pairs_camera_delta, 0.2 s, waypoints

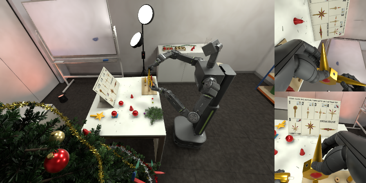R 127 -190 1208, -17 97 15, -93 -21 30, 14, tips 13 26 104, 19 52 105, 6 53 105, -9 36 47, -18 35 43. L 150 -90 1179, -33 -89 32, 78 -45 -43, 14, tips 13 -25 105, 20 -53 105, 5 -52 105, -9 -36 47, -18 -35 43. Base. Camera 1916, -7 -75 -66

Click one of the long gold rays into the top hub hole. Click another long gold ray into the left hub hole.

R: position x=+0 y=-1 z=-1 rotation rx=+0.1 ry=+0.1 rz=-0.1 grip=-14 thumb thumb_x=+1 thumb_y=+18 thumb_z=-6 index index_x=-1 index_y=-8 index_z=-2 middle middle_x=-1 middle_y=-11 middle_z=-5 ring ring_x=+0 ring_y=+0 ring_z=+0 little little_x=+0 little_y=+0 little_z=+0 | L: position x=-1 y=+0 z=+0 grip=-14 thumb thumb_x=+2 thumb_y=-19 thumb_z=-7 index index_x=-1 index_y=+9 index_z=-3 middle middle_x=+0 middle_y=+10 middle_z=-4 ring ring_x=+0 ring_y=+0 ring_z=+0 little little_x=+1 little_y=+1 little_z=+1 | base forward=+0 left=+0 turn_left=+0.0
